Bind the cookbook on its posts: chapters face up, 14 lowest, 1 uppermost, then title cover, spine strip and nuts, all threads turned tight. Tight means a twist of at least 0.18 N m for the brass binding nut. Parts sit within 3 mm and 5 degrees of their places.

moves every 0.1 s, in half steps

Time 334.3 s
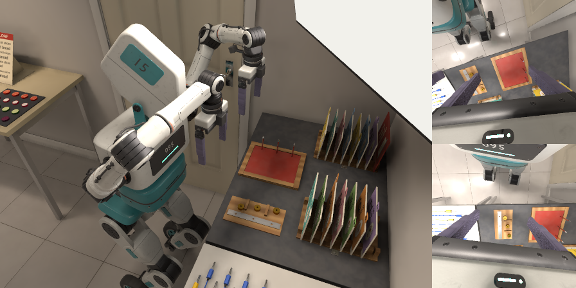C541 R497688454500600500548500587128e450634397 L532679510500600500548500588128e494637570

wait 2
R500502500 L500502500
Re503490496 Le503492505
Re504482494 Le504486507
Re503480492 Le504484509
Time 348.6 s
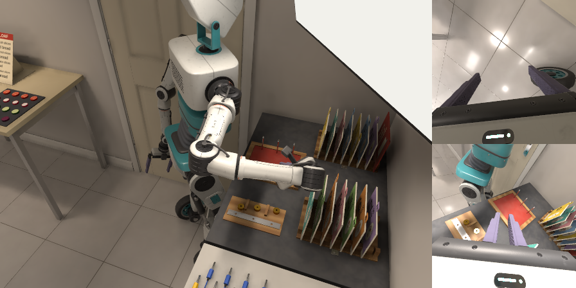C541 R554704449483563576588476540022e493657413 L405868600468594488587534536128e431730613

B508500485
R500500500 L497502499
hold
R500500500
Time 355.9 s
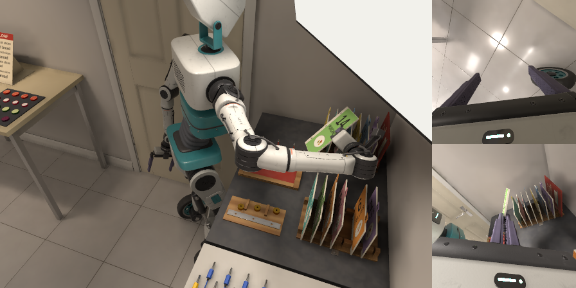C541 R605677467510533594570565470004e524651413 L407868602468594488587534535128e436730614

R455506527514502533500
R456508528517504534500
R454514529517506534500
R451522531514508533500
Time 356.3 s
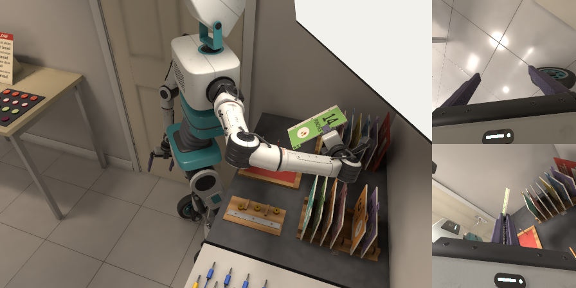C541 R597679473506524597553582476004e518648413 L407868602468594488587534535128e436730614

R450534534511510532500
R446548535509514531500
R444562536506518530500
R444574536505520529500
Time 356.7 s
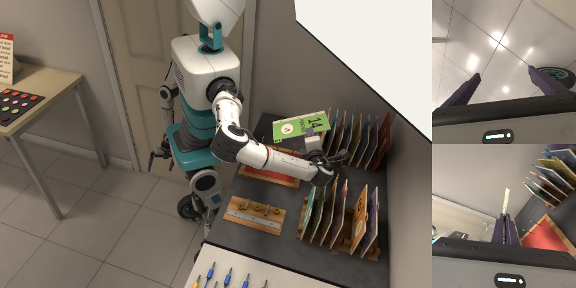C541 R584690482512518598526594480004e509642413 L407868602468594488587534535128e436730614

R446582535502522526500
R447586533499522525500
R447588533498522523500
R449588532498520523500
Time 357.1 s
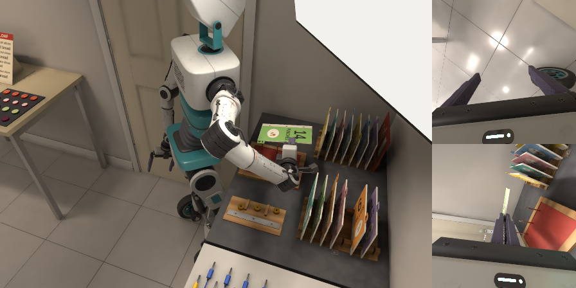C541 R572709490526520594503598478004e504640414 L407868602468594488587534535128e436730614

R459582525498516519500
R474572515499510512500
R488552508498504505500
R496524502
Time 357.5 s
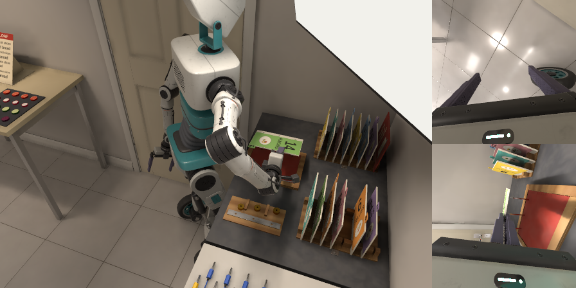C541 R566723493533523592492597478004e507645413 L407868601468594488587534535128e436730614

hold
R500498500
hold
hold
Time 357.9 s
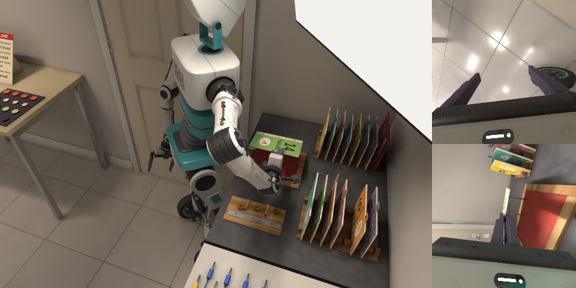C541 R566725493532525591492597477004e508645413 L407868602468594488587534535128e436730614

R500512500
R500526500503500501500e511524495
R502538499
R500546500
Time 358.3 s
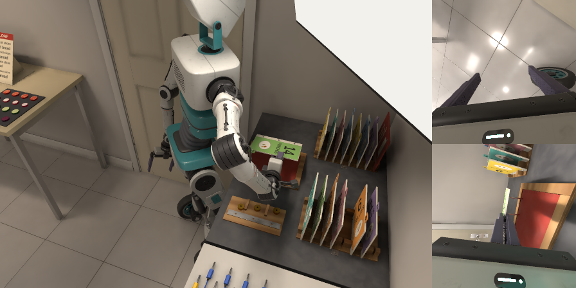C541 R566731493532523592492597478004e510650412 L407868602468594488587534535128e435730614

R500556500e553530499
R500562500e572530502
R500562500e575532508
R500554500e565530510
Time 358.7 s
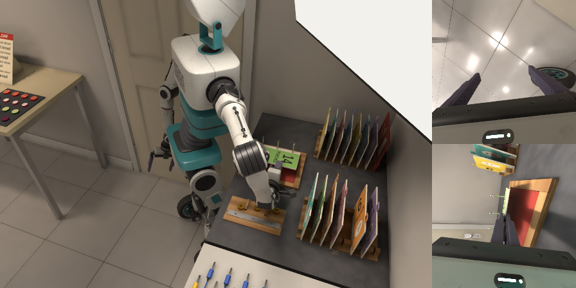C541 R566744493532523592492597478004e525657413 L407868601468594488587534535128e435730614

R500532500
hold
hold
hold
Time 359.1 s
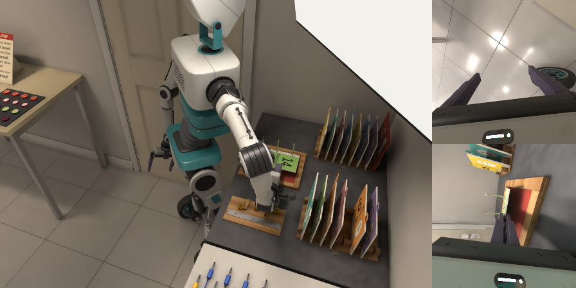C541 R566747493532524592492597478004e529659413 L407868602468594488587534535128e435730614

hold
R500500500500500500538
hold
hold
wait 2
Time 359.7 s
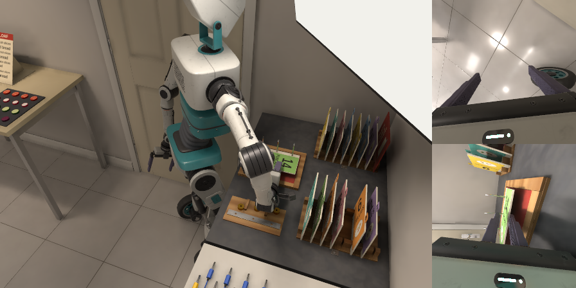C541 R566747493532524592492597477025e529659413 L407868602468594488587534535128e435730614

hold
R498500496
R493498481
R488492466e491484500
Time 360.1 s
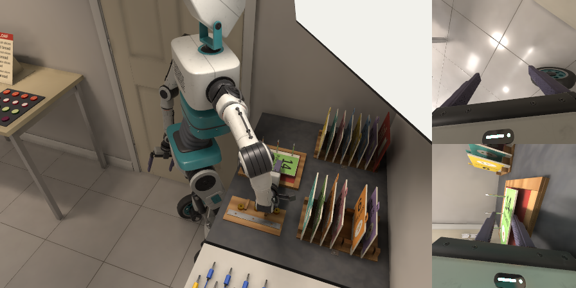C541 R565747492532524592492597478042e529659413 L407868602468594488587534535128e435730614

R489460470e477456498
R494424483
R499402494499498498500
R507398496497494495497
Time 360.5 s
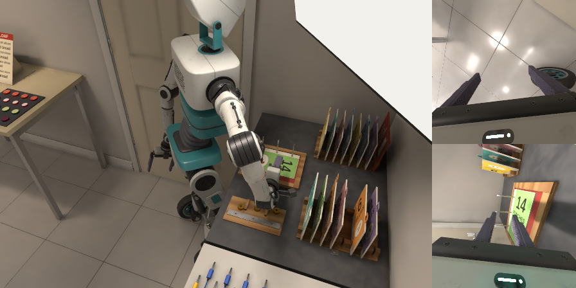C541 R564732487532525591492597477042e518646413 L407868602468594488587534535128e436730614

R516412497493484490500
R525430497489474487500
R529446495486472485500
R530458494486472485495
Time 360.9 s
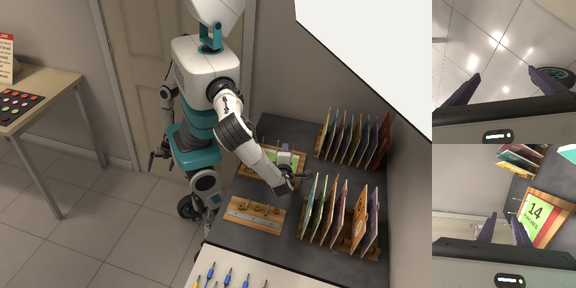C541 R569716486519531593505594468039e512634416 L407868601468594488587534535128e436730614

R530464494486472485500
R532464493485472483497
R531464491485472483500
R530464492486472485500
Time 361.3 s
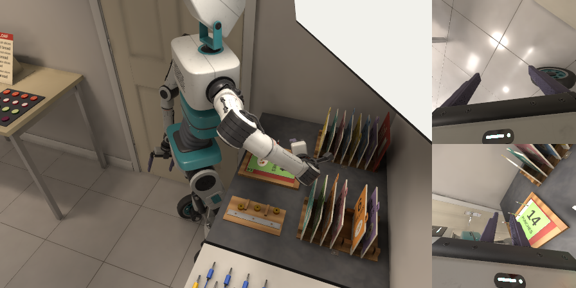C541 R575708484503541591524588460031e516633416 L407868601468594488587534535128e436730614

R530464492486472485500
R531464491486472485495
R531466491486472485500
R530470489483472484500
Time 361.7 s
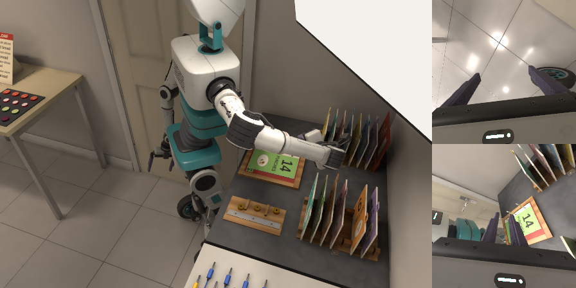C541 R582700482489552585543579457026e521635416 L407868602468594488587534535128e435730614

R526476485483472484500
R522482482481474485497
R518488478479476484500
R515496472477478485500
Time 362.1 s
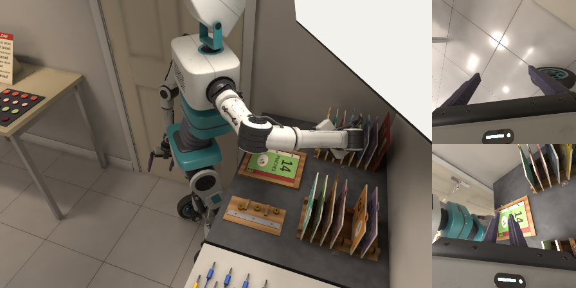C541 R587696479480564575559568457023e528639416 L407868602468594488587534535128e435730614

R510504466475480486500
R506512463474482484500
R505516460472484485500
R502518459471484486500
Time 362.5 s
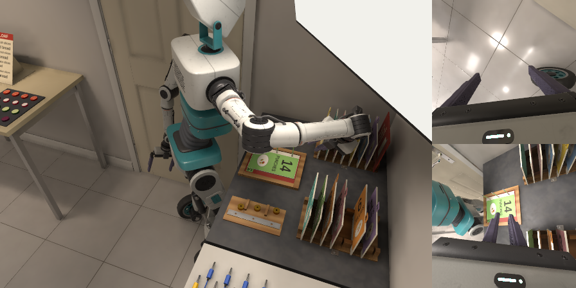C541 R589698470479581555574550455023e530639417 L407868602468594488587534535128e435730614

R501520457472484485500
R501520457471484483500
R501520457470484484500
R501518457471482486500
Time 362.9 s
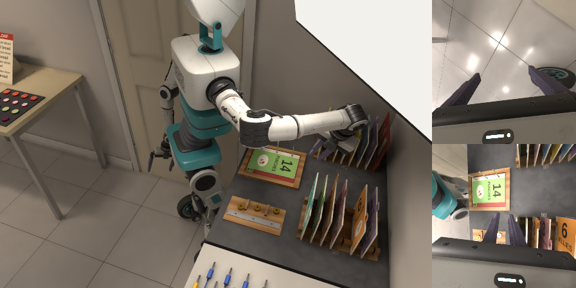C541 R589703461484593533584530456023e528634418 L407868602468594488587534535128e436730614

R503518456472484485500
R503520456472484485500
R503522456472484485500
R503530461473486486500
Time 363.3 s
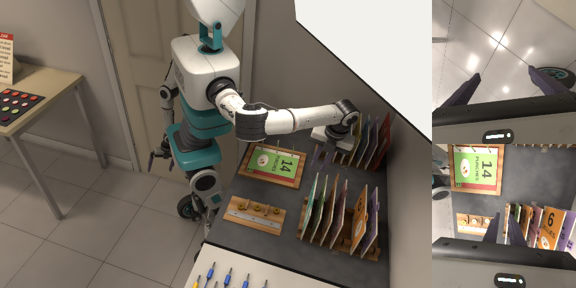C541 R590707451493599511592511463023e524630419 L407868602468594488587534535128e435730614

R502548472479490490500
R500564487490494494500
R500568496
R499558498500500500500
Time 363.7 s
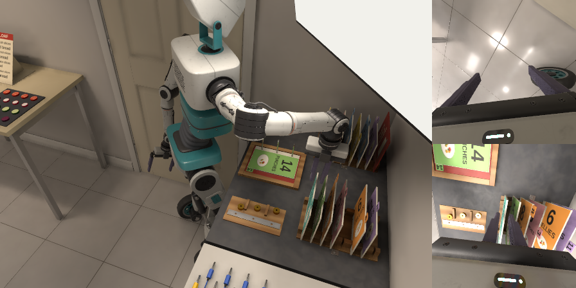C541 R590718447498600501594502467023e525630419 L407868602468594488587534535128e435730614

R498532501
hold
R499500503
R500500500
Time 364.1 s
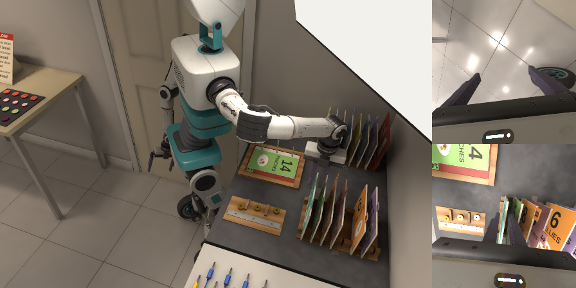C541 R590724447498600501594503467023e526632418 L407868602468594488587534535128e435730614

R500500500500500500477
hold
hold
hold
hold
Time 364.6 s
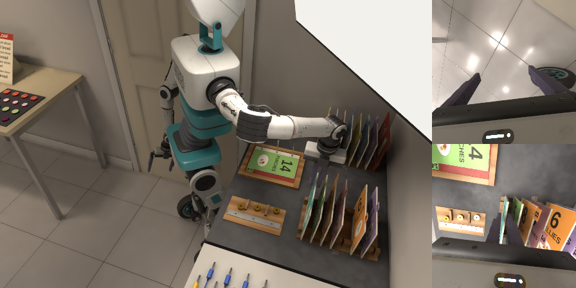C541 R590724447498600501594503467015e526632418 L407868602468594488587534535128e436730614

hold
R502496499
R502470499
R502440504502500499500
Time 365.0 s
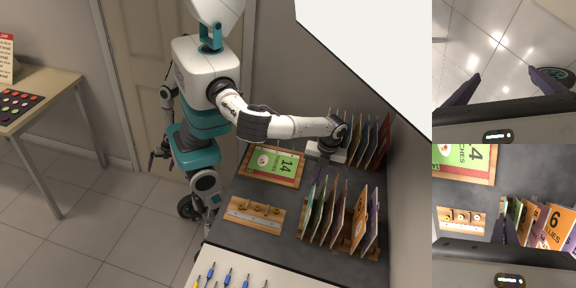C541 R590721447497600502594503467004e526631419 L407868602468594488587534535128e435730614

R504424513511500495500
R511426526522500491500
R515438535530502489500
R518450540535502489500
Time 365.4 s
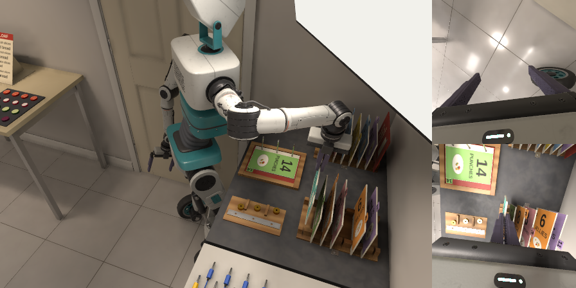C541 R592706452503599517594502466004e519629418 L407868602468594488587534535128e435730614

R518454540534500488500
R516456541534500488500
R516454541536502487500
R516454541536502487500
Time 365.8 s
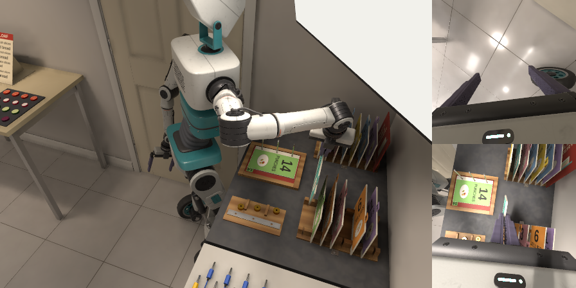C541 R596696462513590542594502466004e514634416 L407868602468594488587534535128e435730614

R515452539534500488500
R517452539534500488500
R517452539536500487500
R515450539537500489500
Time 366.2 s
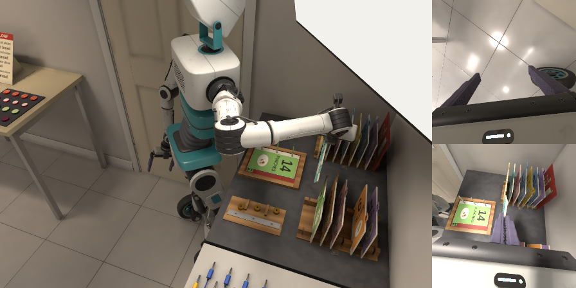C541 R599687469520576562594502466004e511639414 L407868602468594488587534535128e435730614

R515448539537502489500
R513450536535502489500
R507460528534504497500
R497470517532506506500
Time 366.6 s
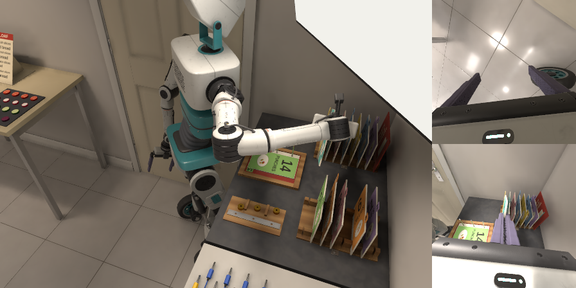C541 R602675478527552581594506466004e510644413 L407868602468594488587534535128e435730614

R487488504529508517500
R479502493522510527500
R473510486519510531500
R472512485518508531500
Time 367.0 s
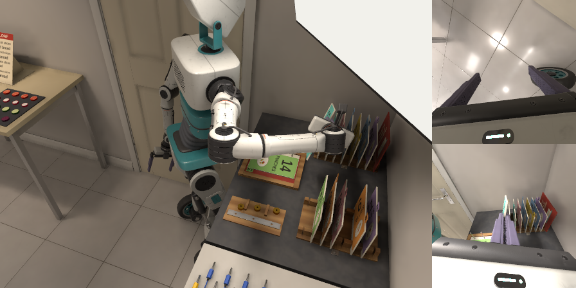C541 R598674477525540588588529462004e506644413 L407868602468594488587534535128e435730614

R475512486518508531500
R475512486516508532500
R473512486516508532500
R475516490518510531500
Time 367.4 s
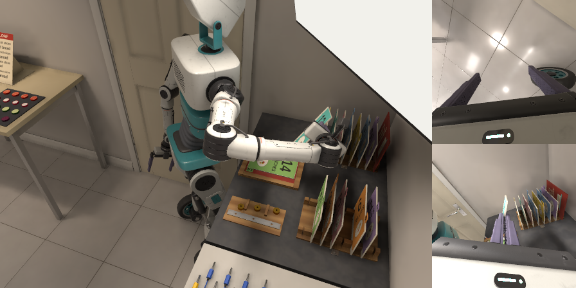C541 R592677474521534592575554462004e503642414 L407868602468594488587534535128e436730614

R475522494519510533500
R474528502516512532500
R473538509514512533500
R474546515514512533500
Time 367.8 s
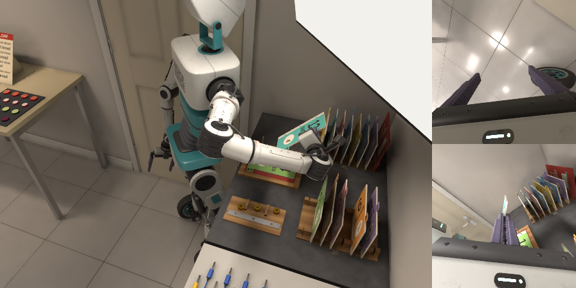C541 R587683474522527594556575465004e500640415 L407868602468594488587534535128e435730614

R473554522511512532500
R473562527511514532500
R473566531511514532500
R473570536510514533500
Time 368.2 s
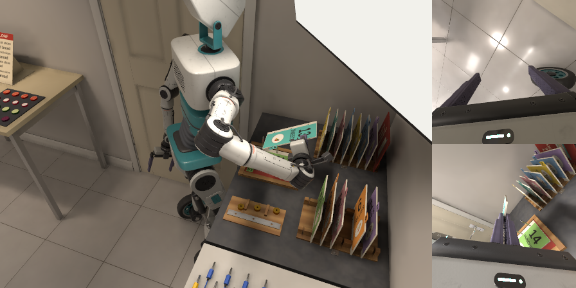C541 R581695479526524594535588468004e500639415 L407868602468594488587534535128e435730614

R473572536510514533500
R471570536510514533500
R473572536510516533500
R474572533509514531500
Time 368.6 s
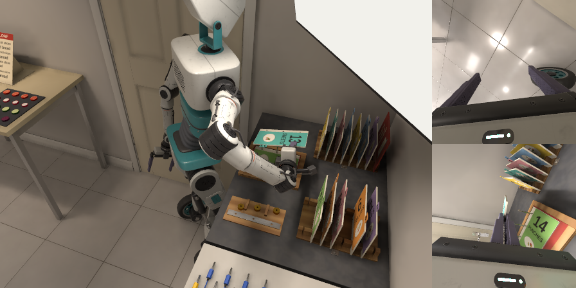C541 R575710487530524592508596473004e504641414 L407868602468594488587534535128e435730614

R480570523507510523500
R489562514504504513500
R496536504
R500512500499500503500
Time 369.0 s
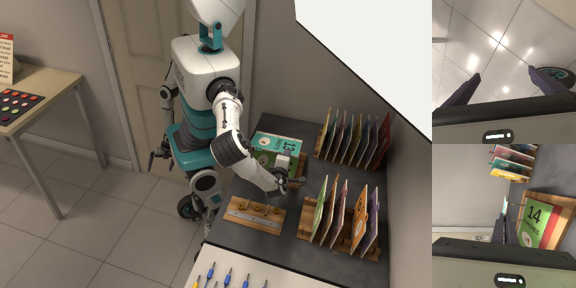C541 R572725492532524592492597477004e510647412 L407868601468594488587534535128e435730614

hold
hold
hold
R500498500
R500504500502500499500
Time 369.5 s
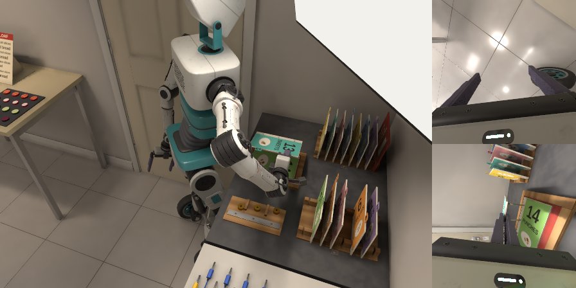C541 R572725491533525591492597477004e510647412 L407868602468594488587534535128e436730614

R501514497
R502526495502500499500
R501538497
R500548500
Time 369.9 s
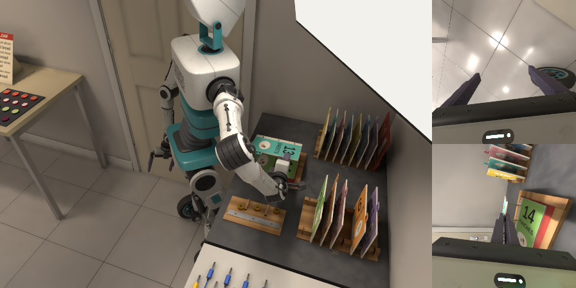C541 R572731491533524591492597478004e514651412 L407868602468594488587534535128e436730614

R500556500
R500558500e561530506
R500556500e565528510
R498542501e546522508
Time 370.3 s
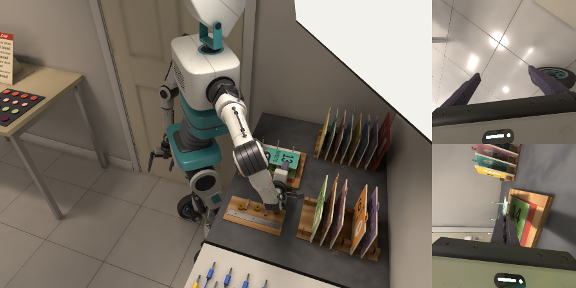C541 R572742491533523592492597478004e527658413 L407868601468594488587534535128e435730614

R500518500
hold
hold
R498500501500500500538
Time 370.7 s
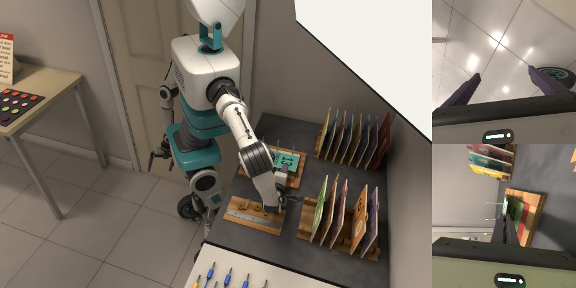C541 R572746491533524591492597477004e529659413 L407868602468594488587534535128e435730614

hold
R500500500
hold
hold
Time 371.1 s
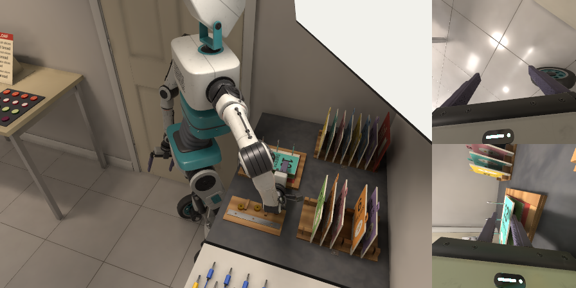C541 R572746491533524591492597477036e529659413 L407868602468594488587534535128e435730614

hold
R498498496
R493498481
R488492466e494486501
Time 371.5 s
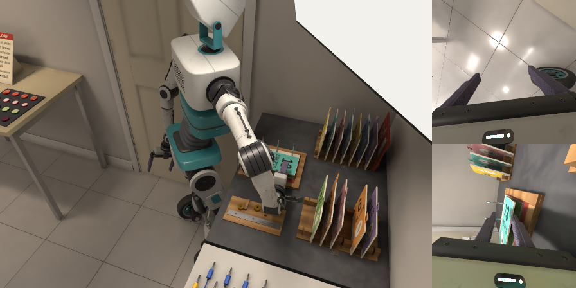C541 R571745488533524591492597477042e529658413 L407868602468594488587534535128e435730614

R489460470
R496424482
R503402496499498498500
R512400505497492495497
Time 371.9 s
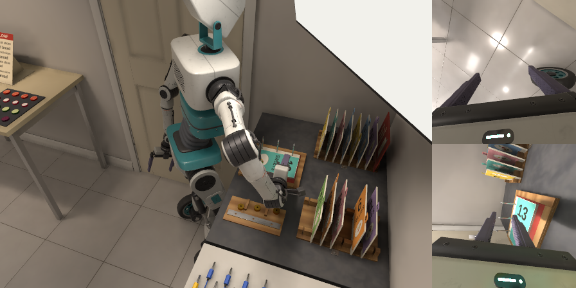C541 R571728485532525591493597476042e518647413 L407868602468594488587534535128e435730614

R529412513493482490500
R543428519490476485500
R551442522487474482500
R551450522486472480494
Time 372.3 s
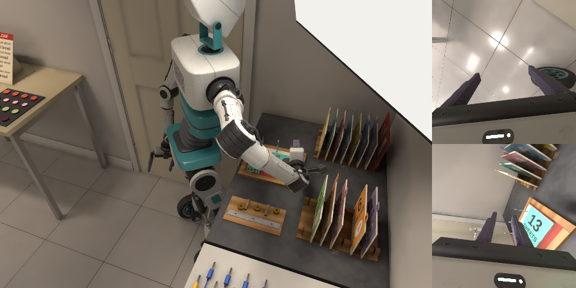C541 R579715488520530593507595468039e515640414 L407868601468594488587534535128e435730614

R551452522486472480500
R553454521487474482497
R553454521487474482500
R550452520487472482497
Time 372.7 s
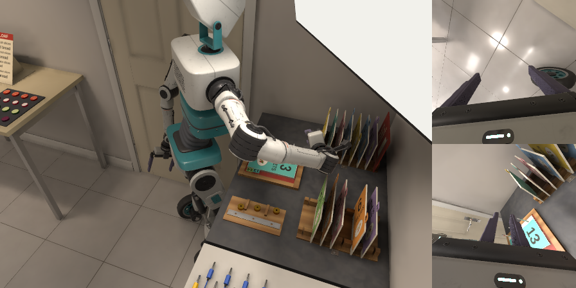C541 R590704493504539592527588462030e523643414 L407868601468594488587534535128e435730614

R550454520487472482500
R551456522486472480500
R551460522484474481500
R549466523482476482496
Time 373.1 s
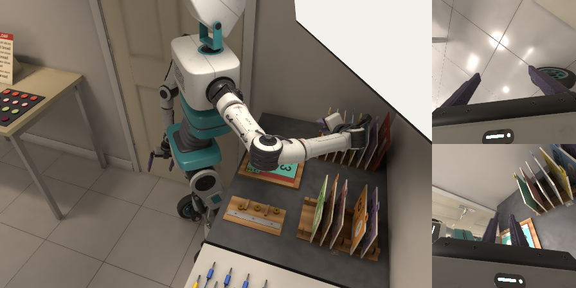C541 R601695498491550586548578460027e536654416 L407868602468594488587534535128e435730614

R548478525480476483500
R545488529479476484500
R545498532477480485500e589550559
R542506535474482484500e582526562
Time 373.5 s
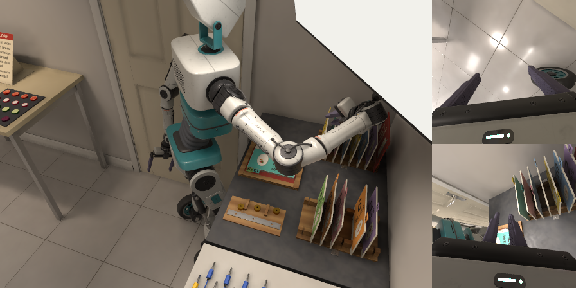C541 R611692504483564575563565458023e556670426 L407868602468594488587534535128e435730614

R538516537472482485500
R535524539471484486500
R535526539469484486500
R534526537469484486500
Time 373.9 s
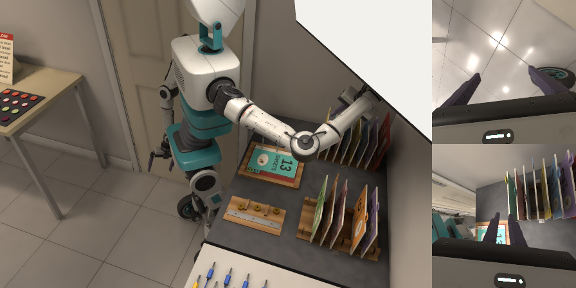C541 R620696513482583553577546455023e571672441 L407868601468594488587534535128e435730614

R536526536470484484500
R536526536470486484500
R535524539471486486500e538470564
R536524538471484486500e534466566
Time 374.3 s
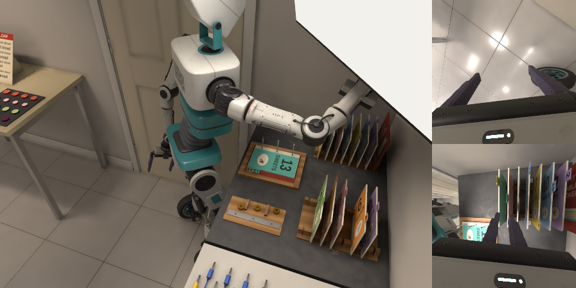C541 R627701520486593534585529456023e581668456 L407868602468594488587534535128e435730614

R537522535471484486500e530470570
R536524536471484486500e526468572
R536528536471484486500e520472573
R535536534473486486500
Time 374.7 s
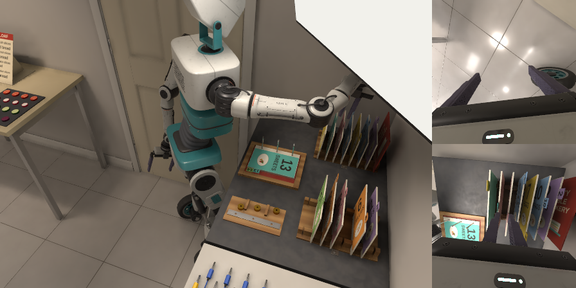C541 R635707528493599510592510463023e587661472 L407868602468594488587534535128e435730614

R525552523482492491500
R512566512490496494500
R504568503
R498556501
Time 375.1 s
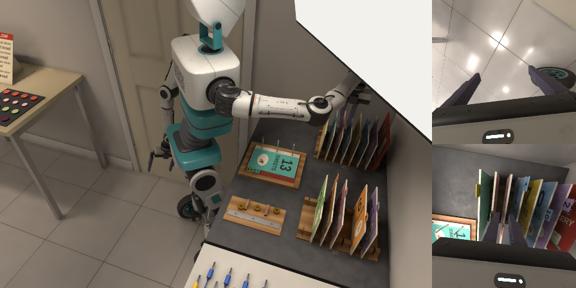C541 R638722531498600500594502466023e588664479 L407868602468594488587534535128e435730614

R498532501
R500510500
R500500500
hold
R500500500500500500477
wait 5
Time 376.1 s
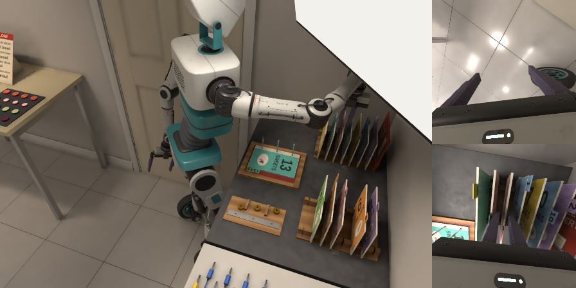C541 R638724531498600501594502466023e587667478 L407868602468594488587534535128e435730614

hold
hold
hold
hold
